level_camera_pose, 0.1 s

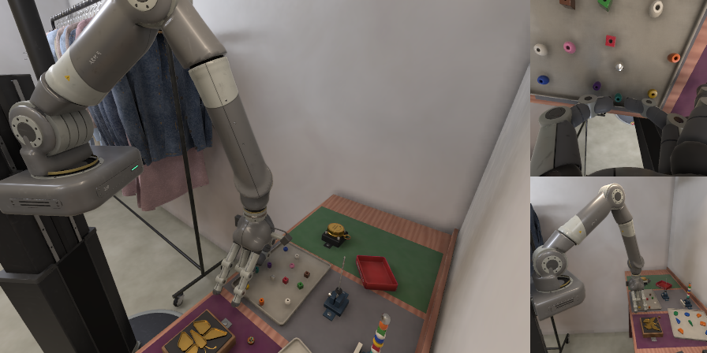R -27 528 519, 0 100 0, -56 0 -83, 16, tips 0 -21 157, 30 124 157, 0 19 160, -30 124 157. Base. Camera 1431, 0 42 91, 100 0 0
R493632380500600500444500417016t500500500i500500500m500500500r500500500 B500500500

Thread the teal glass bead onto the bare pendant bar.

R493634379500600500444500417017
